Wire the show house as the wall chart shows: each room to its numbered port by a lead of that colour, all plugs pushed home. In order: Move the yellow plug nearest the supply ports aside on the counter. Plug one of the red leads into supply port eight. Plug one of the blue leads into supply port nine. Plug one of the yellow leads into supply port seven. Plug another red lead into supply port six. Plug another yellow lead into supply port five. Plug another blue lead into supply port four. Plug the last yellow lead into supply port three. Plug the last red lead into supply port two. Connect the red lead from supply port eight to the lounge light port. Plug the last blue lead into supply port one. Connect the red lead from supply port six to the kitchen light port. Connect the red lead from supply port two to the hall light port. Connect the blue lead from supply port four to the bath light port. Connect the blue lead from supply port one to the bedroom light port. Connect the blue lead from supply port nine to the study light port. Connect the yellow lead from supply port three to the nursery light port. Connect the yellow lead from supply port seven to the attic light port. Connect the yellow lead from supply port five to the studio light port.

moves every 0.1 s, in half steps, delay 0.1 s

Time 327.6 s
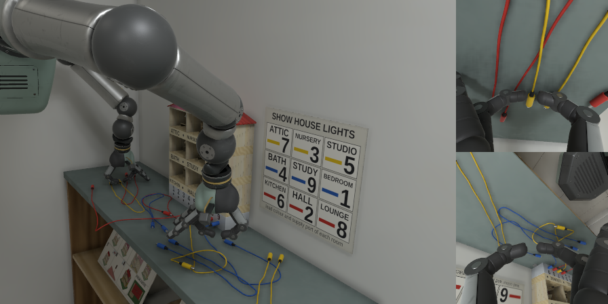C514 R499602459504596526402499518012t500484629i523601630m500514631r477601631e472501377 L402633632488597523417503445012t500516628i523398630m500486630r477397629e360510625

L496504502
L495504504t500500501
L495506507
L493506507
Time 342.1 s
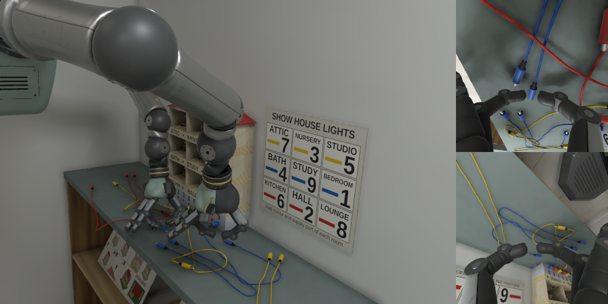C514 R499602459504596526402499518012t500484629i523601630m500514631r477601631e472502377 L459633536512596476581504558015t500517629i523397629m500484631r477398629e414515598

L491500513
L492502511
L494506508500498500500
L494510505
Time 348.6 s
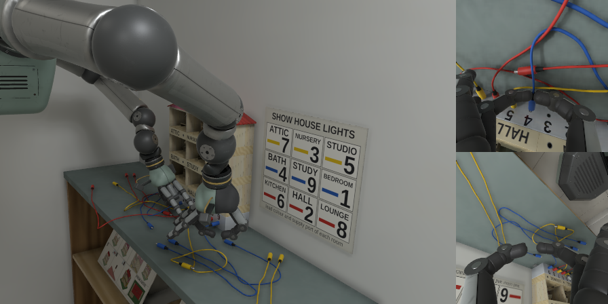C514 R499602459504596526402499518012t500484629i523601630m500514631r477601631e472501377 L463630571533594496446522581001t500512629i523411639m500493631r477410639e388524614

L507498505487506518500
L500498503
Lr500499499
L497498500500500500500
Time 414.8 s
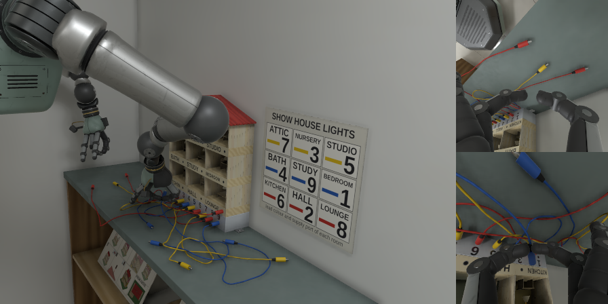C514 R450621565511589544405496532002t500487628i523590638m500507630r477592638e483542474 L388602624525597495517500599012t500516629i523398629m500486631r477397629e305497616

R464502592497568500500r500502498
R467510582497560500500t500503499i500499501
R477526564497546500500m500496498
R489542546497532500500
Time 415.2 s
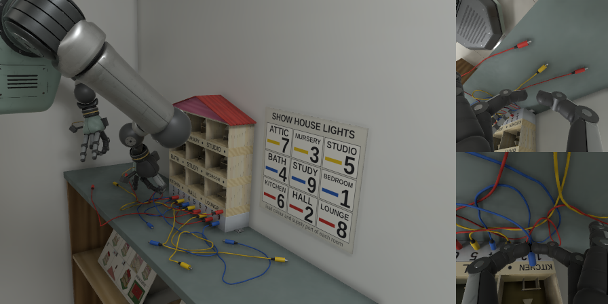C514 R443622585529590532431496572001t500488629i523590639m500507630r477591639e461549496 L388602624526597495517500599012t500516629i523398629m500486631r477397629e305497616

R505546528497518505500i500501499
R516538516492506511500
R522524511485500521500
R517508510479498529500i500499500
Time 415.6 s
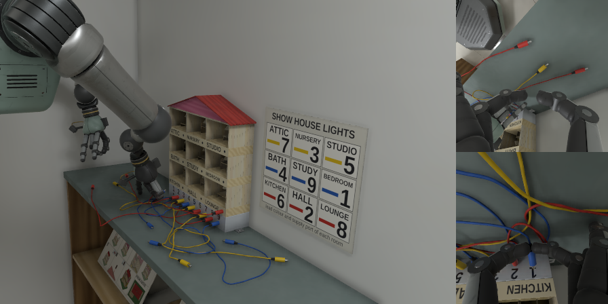C514 R444632591526594523440497580001t500488629i523591638m500507631r477590639e454547504 L388602624526597495517500599012t500516629i523398629m500486631r477397629e305497616

R515504506481498526500i500498501r500505496
R508500503487500518500i500498501m500497498r500506496
R501500498494500508500
R501498496
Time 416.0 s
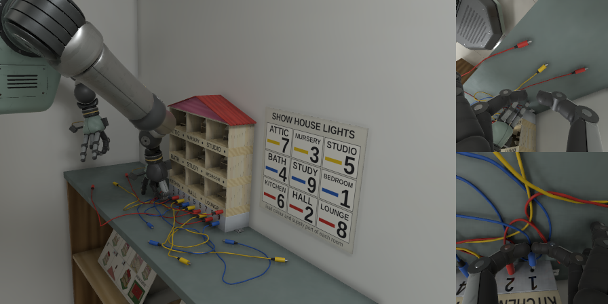C514 R446633593510599512440496580001t500488629i523590638m500507631r477591638e450541511 L388603624526597495517500599012t500516629i523398629m500486631r477397629e305497616

R502498494500500500500
hold
hold
hold
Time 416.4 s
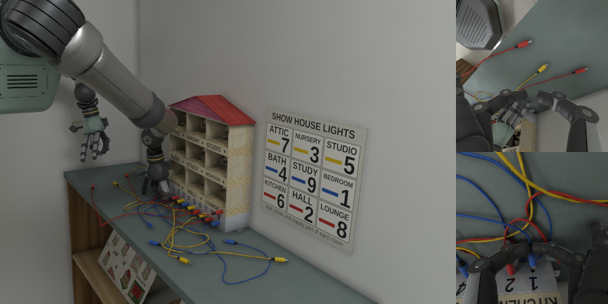C514 R446633592509599512440496580001t500488629i523590638m500507631r477594636e450541511 L388602624526597495517500599012t500516629i523398629m500486631r477397629e305497616

R500488497
R498474496
R487456494501498498500
R471446489501494498500
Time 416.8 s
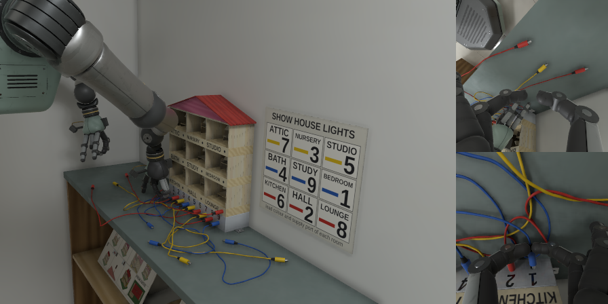C514 R446629592510599512440496580001t500488629i523590638m500507631r477594636e452541510 L388602624526597495517500599012t500516629i523398629m500486631r477397629e305497616

R448452483503488495500e503504495
R427466475505482493500
R409484470506478492500
R404500469506476492500
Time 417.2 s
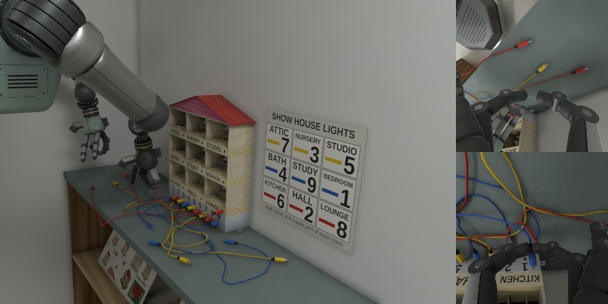C514 R433620589512598516432496573001t500488629i523590638m500507631r477594636e451545507 L388602624526597495517500599012t500516629i523398629m500486631r477397629e305497616

R416520473505480493500
R441538480505486496500
R465550487503490500500
R486550492
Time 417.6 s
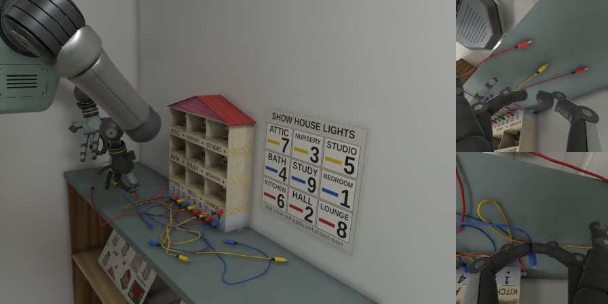C514 R417627584514597522422497563001t500488629i523590638m500507631r477594636e448550504 L388602624526597495517500599012t500516629i523398629m500486631r477397629e305497616

R496538495500498500500
R498522496
R500512497
R501510496t500501499i500499501
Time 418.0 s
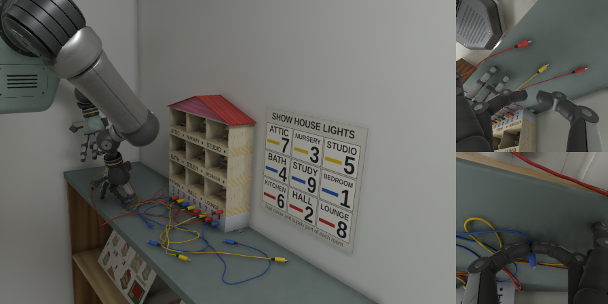C514 R416633584513597523421496562001t500488629i523592637m500507631r477594636e448551503 L388602624526597495517500599012t500516629i523398629m500486631r477397629e305497616

Rt500501500i500499501m500499500
Rt500499500m500501500r500501500
hold
Rt500498500i500497502m500501500
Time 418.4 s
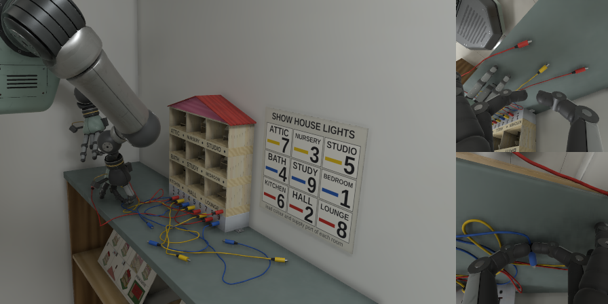C514 R416634584512597523422495562002t500488629i523595635m500508631r477594636e448551503 L388602624526597495517500599012t500516629i523398629m500486631r477397629e305497616

Rm500502500r500500501
Rt500496500m500504500r500500501
Rt500496500i500495503m500504500
hold
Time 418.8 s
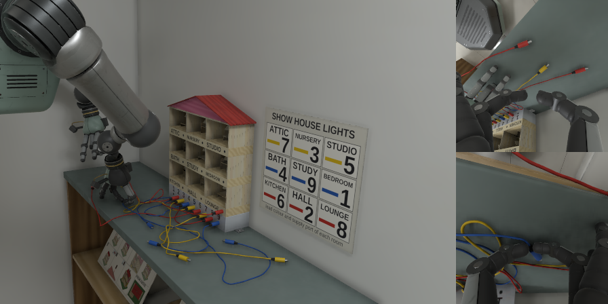C514 R416634584512597523422495562007t500485629i523595635m500510631r477594636e448551503 L388602624526597495517500599012t500516629i523398629m500486631r477397629e305497616

Rt500499500i500494504
Rt500501500r500500501
Rt500501500
Ri500493505r500501500
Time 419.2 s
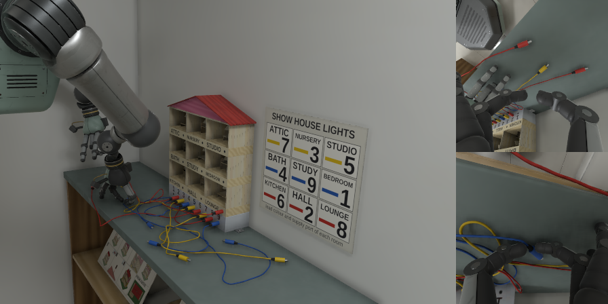C514 R416634584512597523422495562011t500484629i523595635m500512631r477594636e448551503 L388602624526597495517500599012t500516629i523398629m500486631r477397629e305497616

R501498496
R501492496i500492506
R500480497i500492505
R500466497r500500501
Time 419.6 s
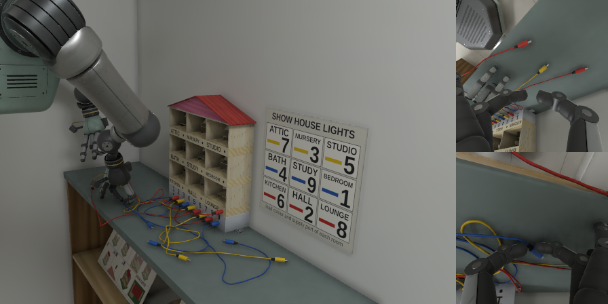C514 R416633584512597522421496562010t500484629i523592637m500512631r477594636e448551503 L388603624526597495517500599012t500516629i523398629m500486631r477397629e305497616

R500458497i500499500m500501500r500501500
R500460497i500509494m500502500r500504497
R500470497i500511493r500506495
R500482497i500509494r500506495
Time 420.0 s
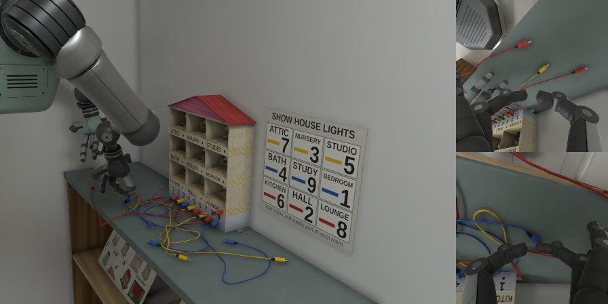C514 R416625584513597522421496562012t500484629i523592637m500513631r477597634e447550504 L388602624526597495517500599012t500516629i523398629m500486631r477397629e305497616

Ri500508494r500504496
hold
Rr500503498
Ri500502498
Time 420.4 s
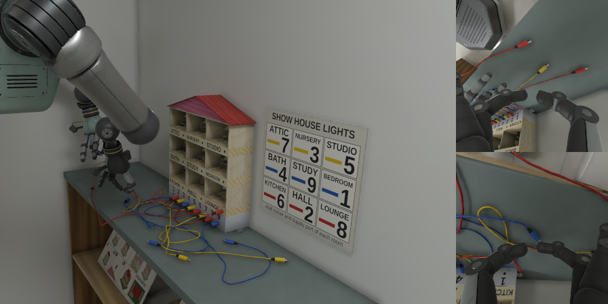C514 R416623584513597522421497562012t500484629i523601631m500514631r477599633e447550504 L388602624526597495517500599012t500516629i523398629m500486631r477397629e305497616

R501496496
R506488487
R515476476500498500500e520498492
R523462465501496498500e550468501 L503498492500496500500
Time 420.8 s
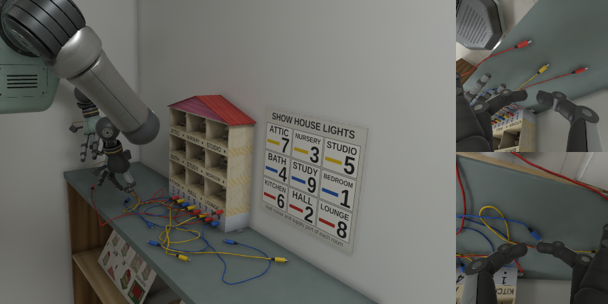C514 R417622582513597522421497562012t500484629i523602629m500514631r477602629e449550503 L388602624526597495517500599012t500516629i523398629m500486631r477397629e305497616

R531454453501496498500e581428513 L506496487500490500500
R538450443498494499500e594406513 L509498484500486500500
R552442424497492500500e605396494 L517498473500472500500
R564436403497490500500e613382472 L527498458500456500500
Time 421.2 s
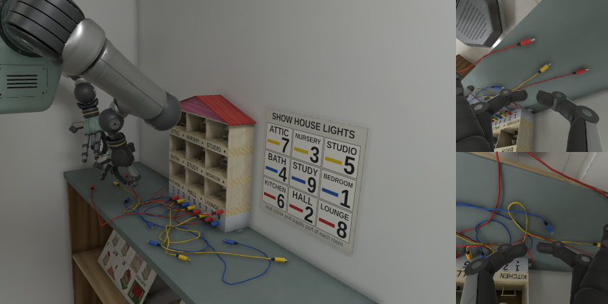C514 R424612572513596524418497558012t500484629i523602629m500514631r477603629e470532503 L390603622526597497508501600012t500516629i523398629m500486631r477397629e307497617

R570448390497488500500e607380453 L538498443500442500500
R571468389497488500500e591404434 L545498434499432502500
R570484390497490500500e577446412 L546496432497428500500
R568494394497490500500 L545500434498428499500
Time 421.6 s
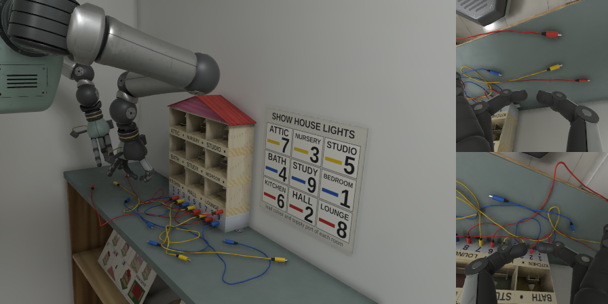C514 R439602549512596524414498550012t500484629i523602629m500514631r477603629e491513488 L398602610524597508463501593012t500516629i523398629m500486631r477397629e319499621

R567500395497488500500 L543510435500428500500
R568500394497488500500 L543522435498428499500
R567500395500488500500 L545540434498428499500
R566498393500488500500e523480343 L543560432500428500500e654552479
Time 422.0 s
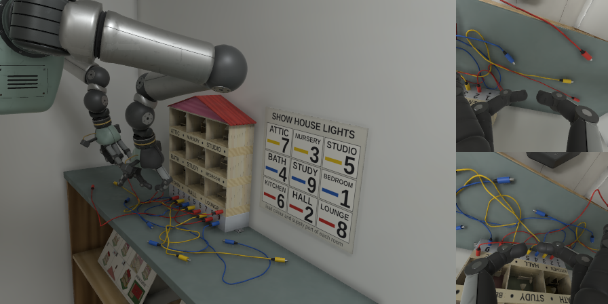C514 R455602526510597524410498543012t500484629i523602629m500514631r477603629e502511457 L408606596518597519420503560012t500516629i523398629m500486631r477397629e348507623

R565500394498488499500e507474341 L539568442500438500500e632556469
R566500397498488499500 L531564453498448499500
R565498394500488500500 L520548465498462499500
R564496396500488500500 L512528479500476500500
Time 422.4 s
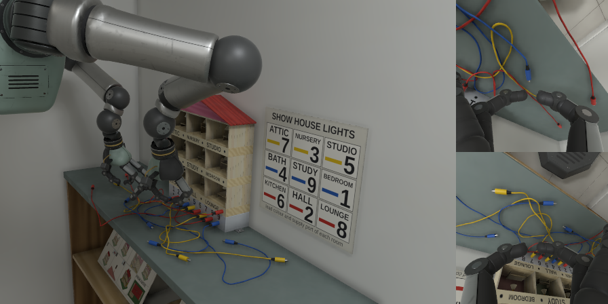C514 R470602503508597525406499534012t500484629i523602629m500514631r477603629e500505421 L417621585508597524402503520012t500516629i523398629m500486631r477397629e370518616

R565498394498488499500 L504512491
R566500397498488499500
R566500397500488500500
R565498399501488498500
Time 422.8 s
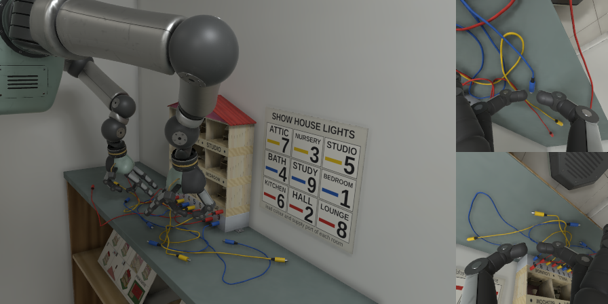C514 R485602480506597525403499526012t500484629i523602629m500514631r477603629e485499392 L418623583506597525401503513012t500516629i523398629m500486631r477397629e372520615

R559498410501490498500 L497500500
R549498424498492499500
R533498447498494499500
R518500468
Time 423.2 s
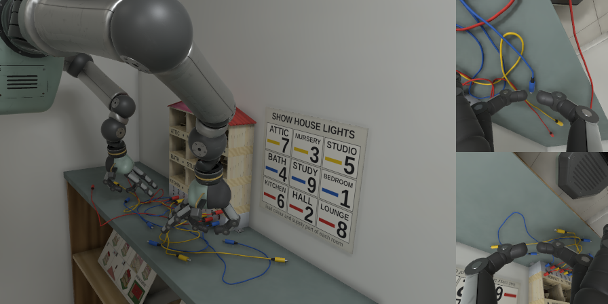C514 R497602461505597525402500519012t500484629i523602629m500514631r477603629e474495380 L418623583506597525401503513012t500516629i523398629m500486631r477397629e372520615

R506498487500498500500
R500498497
hold
R497498500
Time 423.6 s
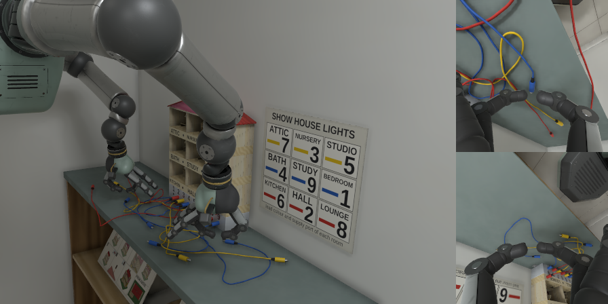C514 R499602459504597526402500517012t500484629i523602629m500514631r477603629e473495379 L418623583506597525401503513012t500516629i523398629m500486631r477397629e372520615

hold
hold
L496500502
R497496505 L495500504
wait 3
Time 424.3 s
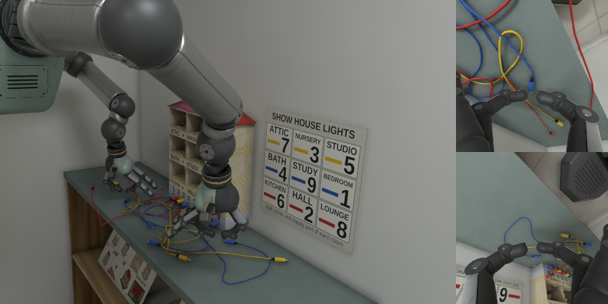C514 R499602459504597526402500517012t500484629i523602629m500514631r477603629e473495379 L418623584506597525401503513012t500516629i523398629m500486631r477397629e372520615

L500504503501498498500
L503510507
L501522506
L498532503
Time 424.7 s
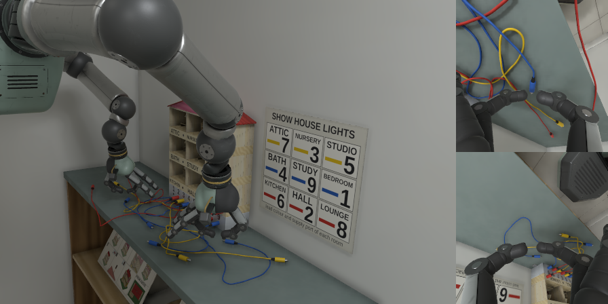C514 R499602459504597526402500517012t500484629i523602629m500514631r477603629e473495379 L418626585506596526401503512012t500516629i523398629m500486631r477397629e372521615

L497536500
L497532500
L498528499
L498518499
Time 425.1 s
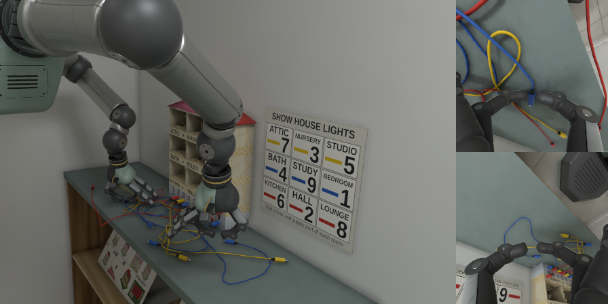C514 R499602459504597526402500517012t500484629i523602629m500514631r477603629e473495379 L418633585506596526401503512012t500516629i523398629m500486631r477397629e371525613

L498510499
hold
hold
L497500500
L499498502t500501501
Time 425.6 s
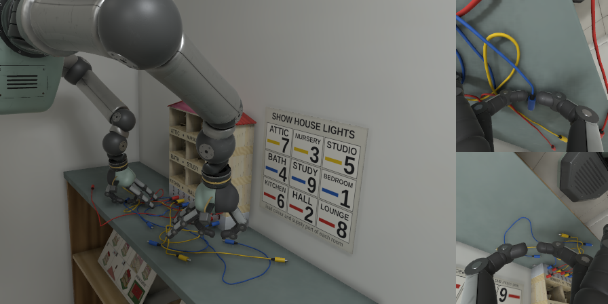C514 R499602459504597526402500517012t500484629i523602629m500514631r477603629e473495379 L418634585506596526401503512011t500515629i523398629m500486631r477397629e371526613

L499500502
L497502500
L497502500
L497502500t500497501m500504500e504496501
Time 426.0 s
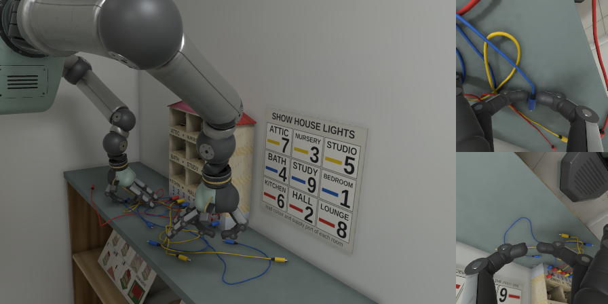C514 R499602459504597526402500517012t500484629i523602629m500514631r477603629e473495379 L418634585506596526401503512011t500515628i523398629m500486631r477397629e371526613

Lt500496501m500505500
Lm500505500
Lt500496501m500505500
Lt500499501m500502500
